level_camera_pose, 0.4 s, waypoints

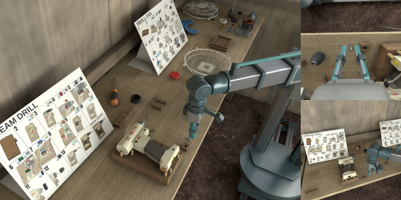R 218 864 766, 7 100 -4, -44 0 -90, 21. Base. Camera 920, 3 67 74, 100 -5 0
R555716442507600496456500410021 B500500500

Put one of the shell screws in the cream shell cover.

R549721444516598493460500408021
